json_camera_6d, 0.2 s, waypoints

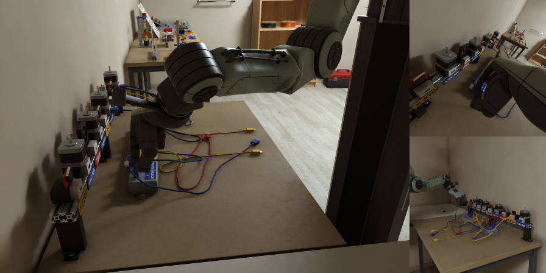R -135 56 649, -27 89 37, -33 -44 84, 4, tips 22 39 128, 24 71 131, 8 54 76, -13 52 68. Base. Camera 434, -1 -90 -43
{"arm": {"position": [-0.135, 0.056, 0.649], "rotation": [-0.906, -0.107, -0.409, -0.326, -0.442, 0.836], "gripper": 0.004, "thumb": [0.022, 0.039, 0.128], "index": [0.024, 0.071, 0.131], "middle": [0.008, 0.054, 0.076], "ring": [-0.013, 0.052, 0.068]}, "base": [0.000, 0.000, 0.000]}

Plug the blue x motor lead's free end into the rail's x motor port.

{"arm": {"position": [-0.158, 0.054, 0.645], "rotation": [-0.936, -0.199, -0.289, -0.169, -0.467, 0.868], "gripper": 0.000, "thumb": [0.024, 0.054, 0.121], "index": [0.027, 0.056, 0.122], "middle": [0.008, 0.054, 0.076], "ring": [-0.013, 0.051, 0.068]}, "base": [0.000, 0.000, 0.000]}
